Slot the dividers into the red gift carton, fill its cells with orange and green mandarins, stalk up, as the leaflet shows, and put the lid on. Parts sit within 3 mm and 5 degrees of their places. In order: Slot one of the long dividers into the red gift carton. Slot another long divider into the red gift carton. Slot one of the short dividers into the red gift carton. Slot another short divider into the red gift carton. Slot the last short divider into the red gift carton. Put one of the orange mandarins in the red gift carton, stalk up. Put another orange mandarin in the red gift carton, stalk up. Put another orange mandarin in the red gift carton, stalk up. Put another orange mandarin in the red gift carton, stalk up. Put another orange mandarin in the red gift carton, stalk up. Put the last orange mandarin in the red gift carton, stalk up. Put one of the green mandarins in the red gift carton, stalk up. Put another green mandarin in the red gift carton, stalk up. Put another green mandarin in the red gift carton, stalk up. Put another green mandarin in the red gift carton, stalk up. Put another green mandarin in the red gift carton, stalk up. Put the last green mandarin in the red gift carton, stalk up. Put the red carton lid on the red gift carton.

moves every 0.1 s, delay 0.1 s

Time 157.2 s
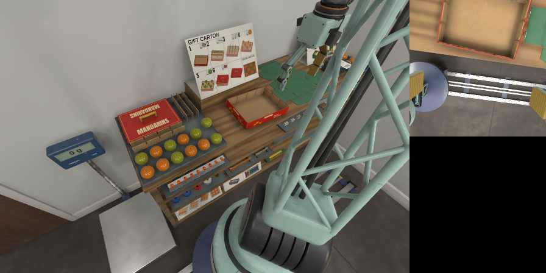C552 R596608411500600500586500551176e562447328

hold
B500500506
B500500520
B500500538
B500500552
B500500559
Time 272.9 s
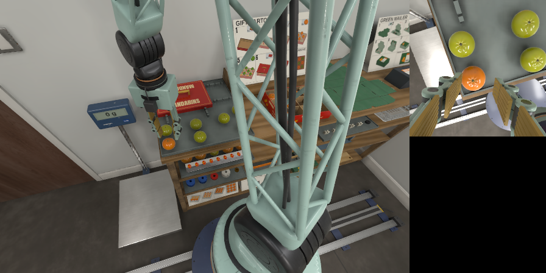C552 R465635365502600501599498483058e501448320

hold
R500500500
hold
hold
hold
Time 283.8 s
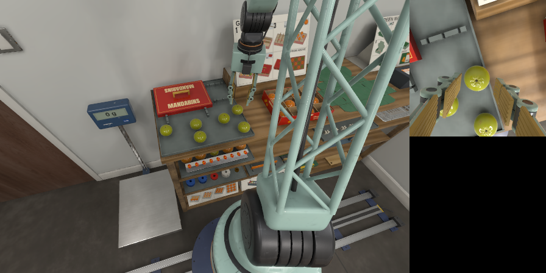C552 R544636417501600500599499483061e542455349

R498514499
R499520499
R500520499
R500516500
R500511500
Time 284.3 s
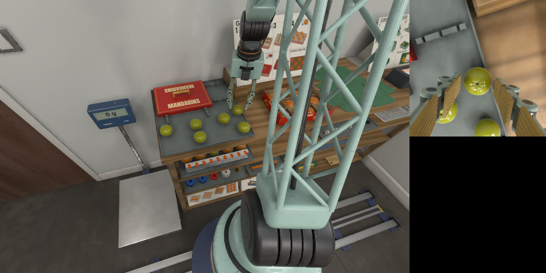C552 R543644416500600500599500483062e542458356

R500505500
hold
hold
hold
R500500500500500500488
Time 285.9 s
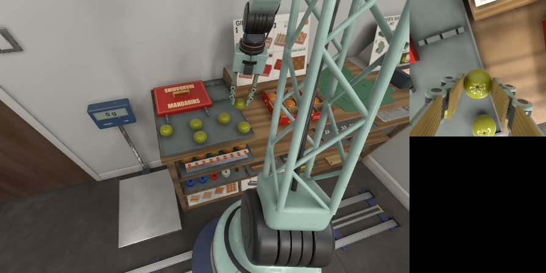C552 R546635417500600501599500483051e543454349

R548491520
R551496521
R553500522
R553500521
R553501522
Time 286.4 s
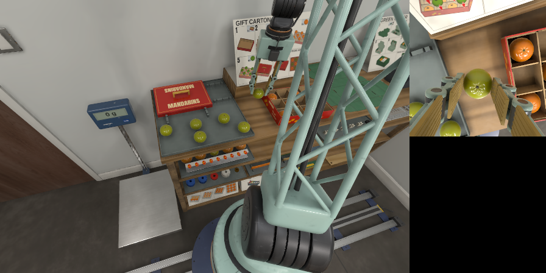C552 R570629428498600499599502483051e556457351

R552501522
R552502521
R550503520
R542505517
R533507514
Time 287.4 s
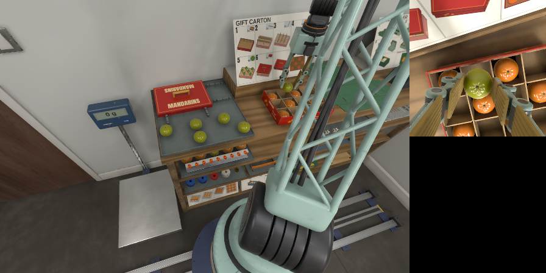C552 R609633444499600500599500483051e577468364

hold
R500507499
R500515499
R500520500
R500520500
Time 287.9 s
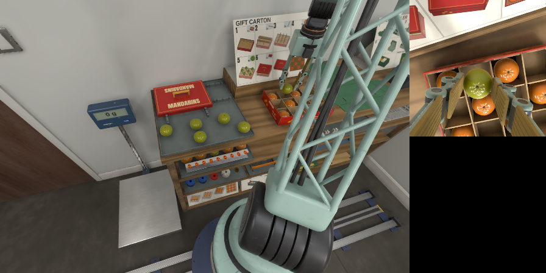C552 R609636444500600500599500483051e577469365

R500517500
R500511500
R500504500
hold
hold
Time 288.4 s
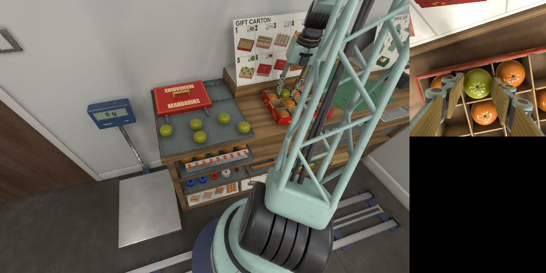C552 R609644444500600500599500483051e579473369

R500500500500500500511
hold
hold
hold
hold
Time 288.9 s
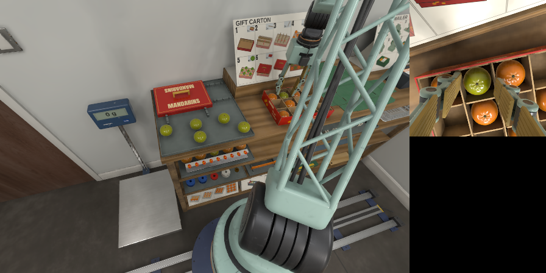C552 R609644444500600500599500483062e579473369

hold
R500492500
R498483498
R491477492
R483477485
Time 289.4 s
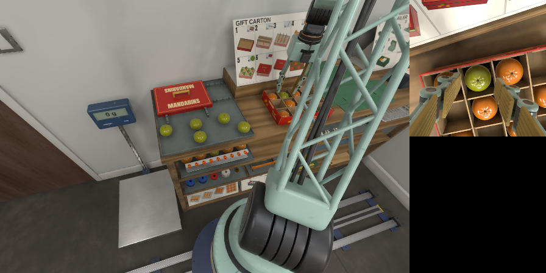C552 R609639443500600500599500483062e578471367

R473482474
R466489467
R462495464
R461498463
R460499462
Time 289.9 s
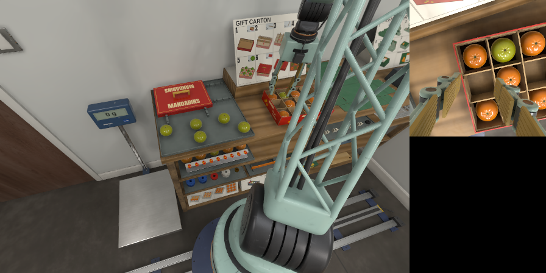C552 R592632427501600501599499483062e567459353

R460500462
R460500462
R460500463
R461500463
R461500463
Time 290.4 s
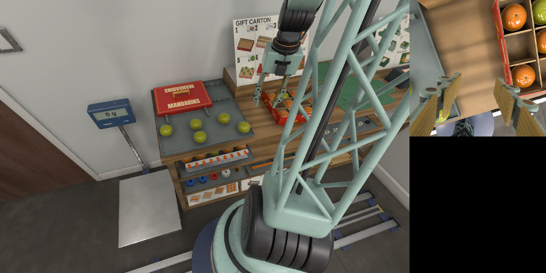C552 R570632406502600502599498483062e555451340

R462502463
R463503465
R469506471
R476508477
R485509486
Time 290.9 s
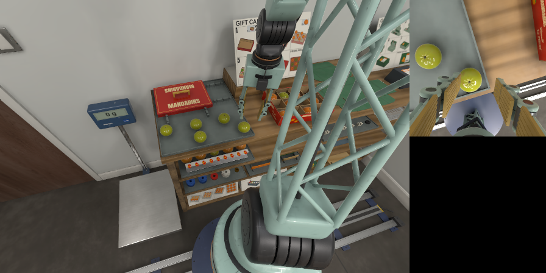C552 R551634388502600502599498483062e545446330

R492508493
R497505498
hold
hold
R500500500
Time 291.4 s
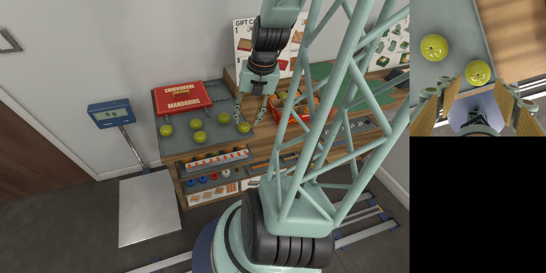C552 R547636385500600500599500483062e544447331

R500501500
R499507499
R499513499
R499519499
R500520499
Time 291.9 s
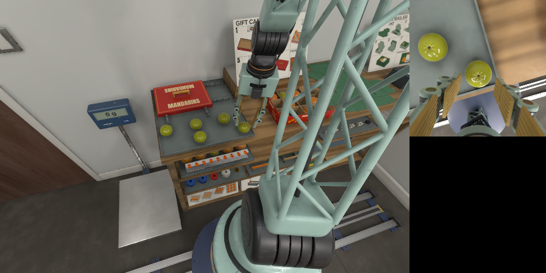C552 R547640385500600500599500483062e544448335

R500516500
R500510500
R499505500
hold
R500500500
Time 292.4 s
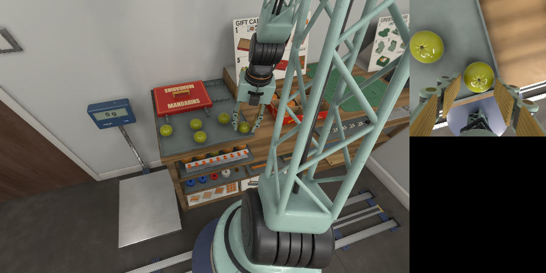C552 R547647385500600500599500483062e544452343

hold
R500500500500500500486
hold
hold
hold
hold
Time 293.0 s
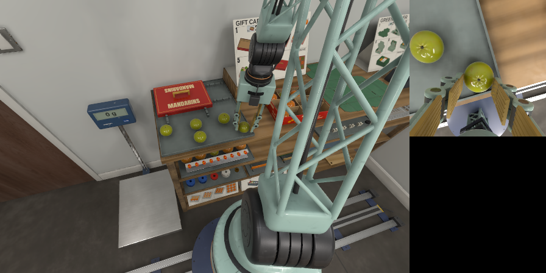C552 R547647385500600500599500483052e544452343

hold
R500492500500500500496
R501483501
R503473501
R508468506
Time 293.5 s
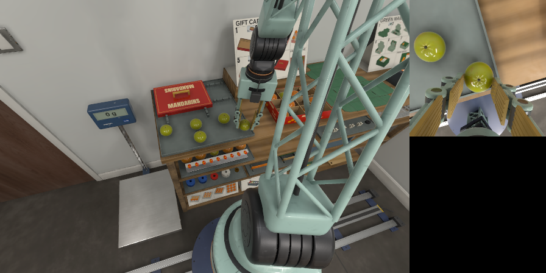C552 R547642385500600500599500483051e544450339

R519470513500502500500
R530479521499503500500
R539489526499505500500
R543495529500506499500
R545499530500507498500
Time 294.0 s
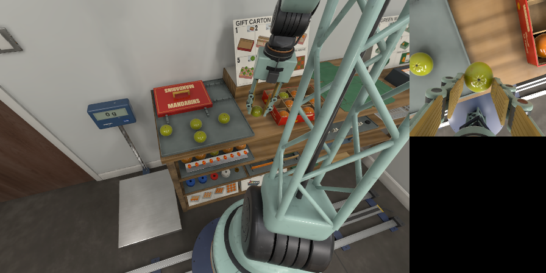C552 R562630395498600500597502478051e550446330

R546500530500507497500
R546501531501507497500
R546501530501507497500
R545501530501507497500
R545501530501507498500
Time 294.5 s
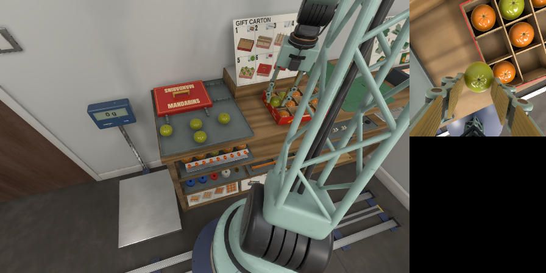C552 R586629411498600499594501465051e562452341

R545501530501507498500
R546502531501506498500
R545502530501506497500
R545501530502507497500
R545501530502507498500
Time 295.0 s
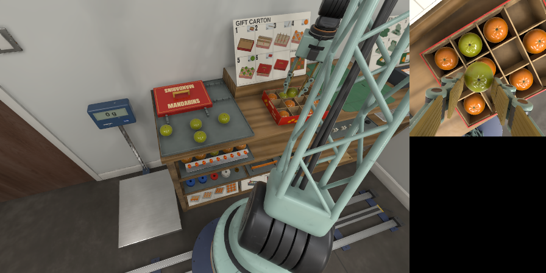C552 R610629427498600498589501454051e575460352

R545502530501507498500
R544503530501506498500
R541504528502505498500
R535505523502503498500
R527507518
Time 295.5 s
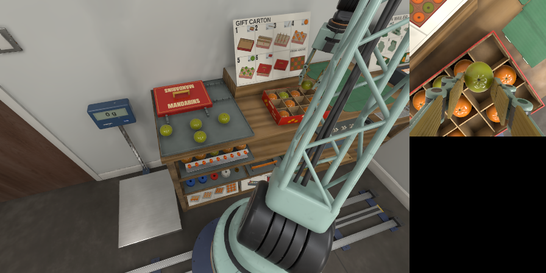C552 R634630443498600499583501444051e588471362

R518507512
R510508506
R504505502
hold
hold
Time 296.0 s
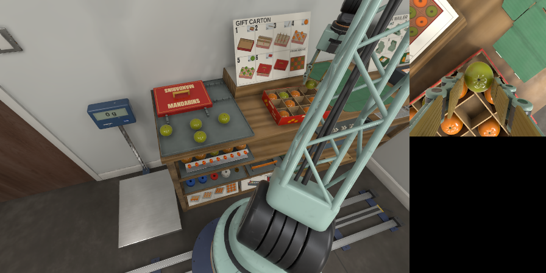C552 R641633447500600500583500444051e594476367

hold
R500507500500501500500
R500514499
R500520500
R500520500
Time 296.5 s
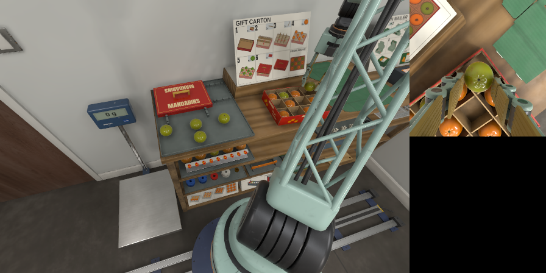C552 R641637447500600500582500443051e594477368

R500516500
R499511499
R499505500
hold
hold
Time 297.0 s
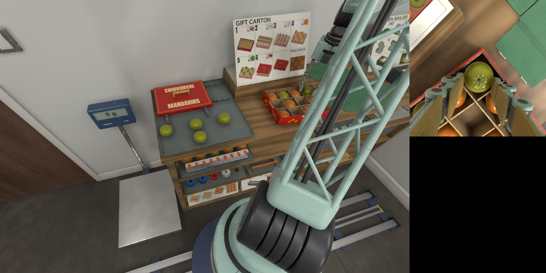C552 R640644447500600500582500443051e596481371

R500500500500500500510
R500500500500500500507
hold
hold
R501500500
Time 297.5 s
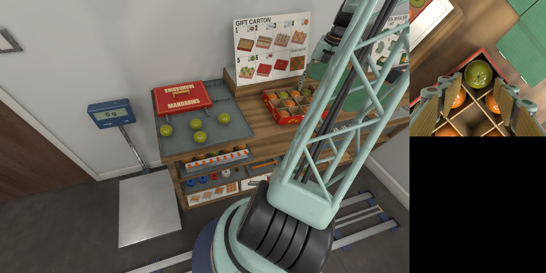C552 R640644447500600500582500443058e596481371

hold
hold
hold
R500492500
R498483499500499500500
R490477496500498500500
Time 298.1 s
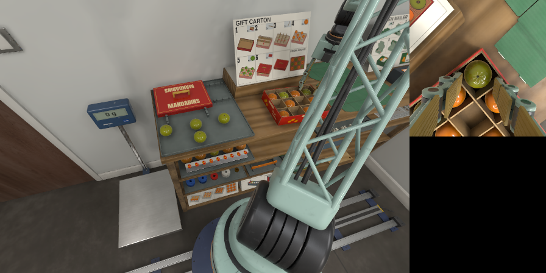C552 R640641447500600500582500443058e596480370

R480478493500496500500
R470482488500490500500
R464488485499485500500
R464495486499483500500
R466498487499482501500
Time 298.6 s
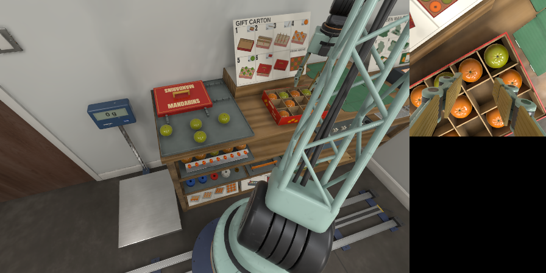C552 R626632442501600501591499459058e586470363

R468499487499482501500
R469500488499482501500
R469500488499482501500
R469500487499482502500
R468500487499482502500
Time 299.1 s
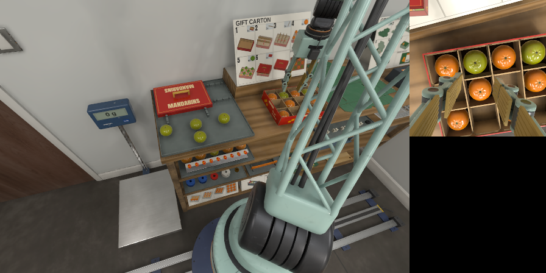C552 R609632435501600501600499493058e576464358

R468500488499482501500
R468500488499482501500
R469500487499482501500
R469500487499482501500
R468499487499482501500
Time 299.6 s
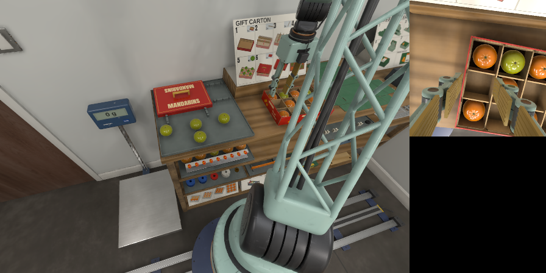C552 R591632428501600501596498528058e566459353

R468500488499482502500
R468501488499482502500
R469500487499482501500
R469500487500482501500
R468500488500483502500
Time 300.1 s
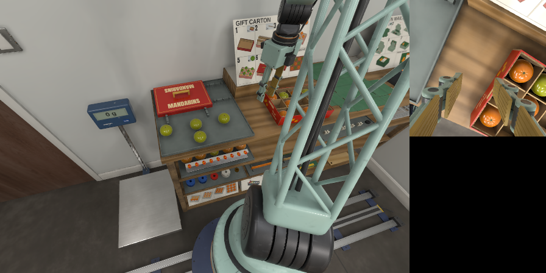C552 R573632421502600501580498559058e557455349

R468499488499483502500
R468500488499482501500
R469500488499482501500
R469500487499482502500
R469500488499482502500
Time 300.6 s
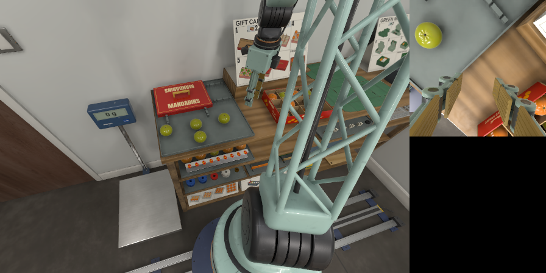C552 R556632414502600501555499583058e548452344

R468500487499482502500
R467500487500482501500
R465502486500483501500
R462503485499485502500
R465505487499490502500
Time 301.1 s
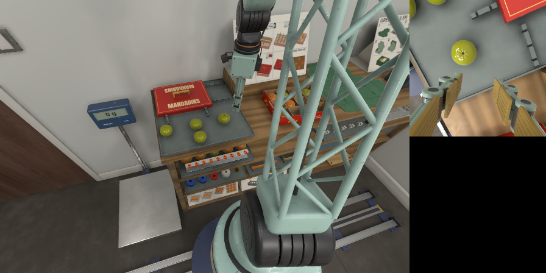C552 R537632407502600501524499597058e539450340

R471507488499495502500
R481509493499498502500
R491508496
R497505499
hold
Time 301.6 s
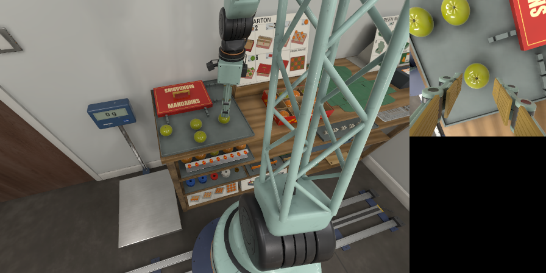C552 R526636402501600500516500599058e532451341

R500500500
R500500500500500501500
R500500500
hold
R500501500500500500504
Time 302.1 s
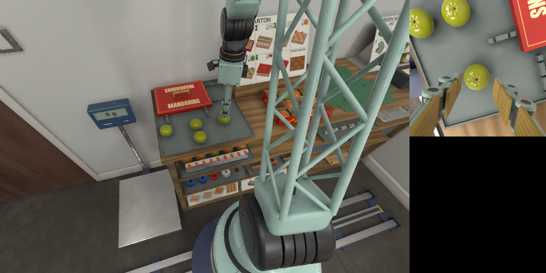C552 R526636402500600500516500599058e533451341

R499506499
R499513499
R499519499
R499520500
R500516500
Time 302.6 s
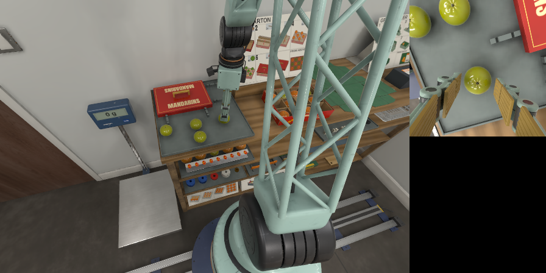C552 R525643402500600500516500599062e532453346

R500511500
hold
R500501500
hold
hold
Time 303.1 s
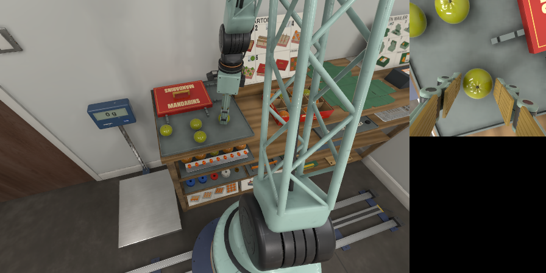C552 R525647402500600500516500599062e531456351

R500500500500500500487
hold
hold
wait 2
R500500500500500500494
hold
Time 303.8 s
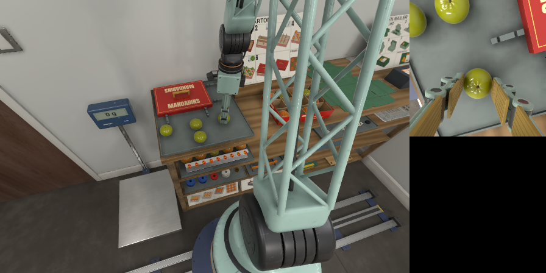C552 R525647402500600500516500599052e531456351

R500500500500500500506
hold
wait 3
R500493500
R500484500
R503473500
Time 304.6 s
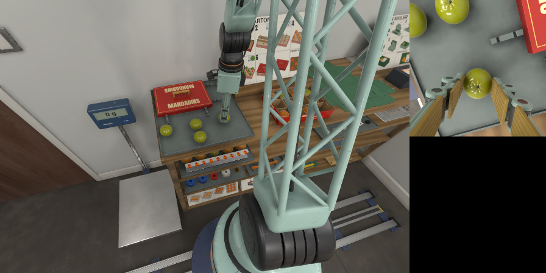C552 R525645402500600500516500599050e531455350

R508468502
R520471506
R532479511
R542488514
R548493516
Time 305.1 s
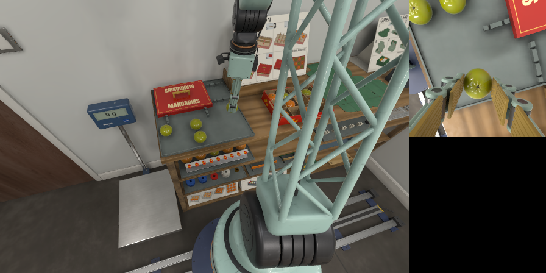C552 R536631405499600500516500599050e537449338

R550498516
R550500516
R550501516
R550500516
R550501516
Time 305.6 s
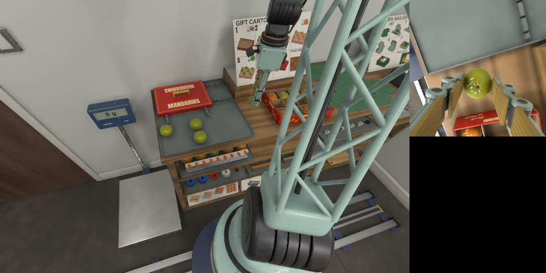C552 R563629414497600499516501599050e551451342

R550501516
R548502516
R545503515
R538505512
R530506509
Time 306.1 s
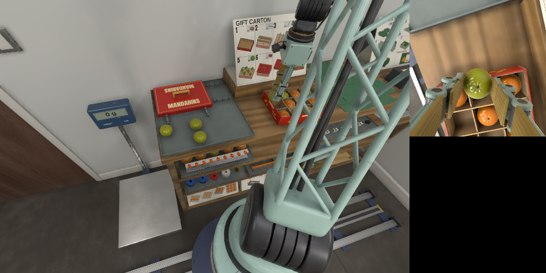C552 R588630422498600499516501599050e564456348

R519507507
R510507504
R504505502
hold
hold
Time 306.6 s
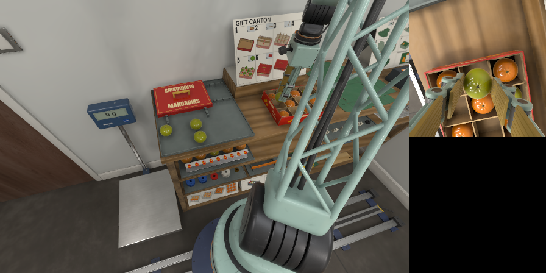C552 R596633425500600500516500599050e569459352

R500507499
R500514498
R501519499
R500519499
R500517500
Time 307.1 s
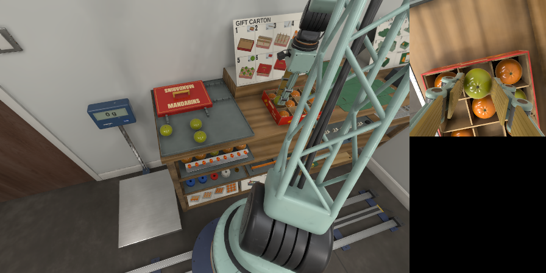C552 R596639424500600500516500599050e570461356

R500511500
R500505500
hold
hold
hold
R500500500500500500511
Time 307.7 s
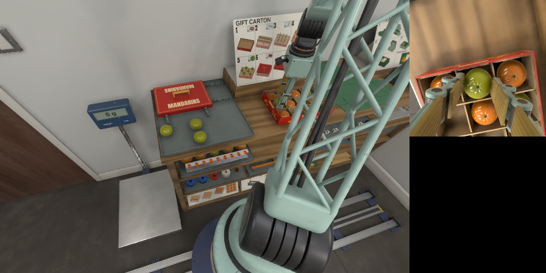C552 R596644424500600500516500599050e572464359

hold
hold
hold
hold
hold
R500492500
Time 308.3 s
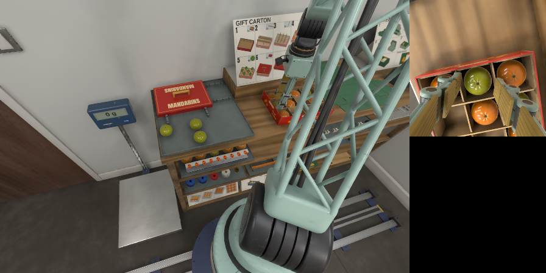C552 R596644424500600500516500599062e572464359

R498483499
R489476496
R478477494500499500500
R465482490500497500500
R455489487499497500500
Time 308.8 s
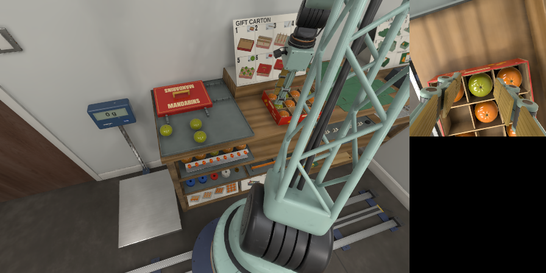C552 R589634422500600501515499599062e567458352

R449496485499496501500
R448499484499496501500
R448500484499496501500
R448500484499496502500
R448501484499495503500
